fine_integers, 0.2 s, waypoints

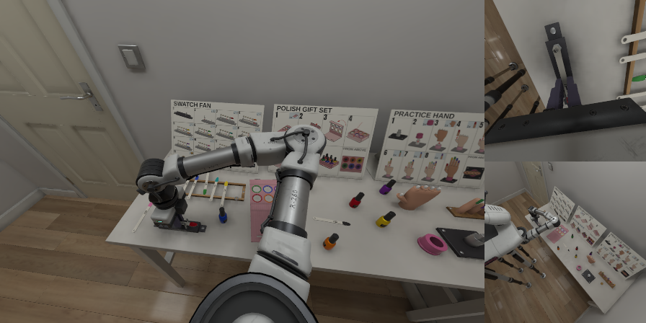R 483 263 36, 0 0 -100, 100 4 0, 9. Base. Camera 253 13 545, 73 11 -67, 15 -99 0
48347,26313,3628,21764,22641,12,910,0,0,0

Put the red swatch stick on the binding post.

48348,26313,3028,21760,22643,8,0,-18,-4,0
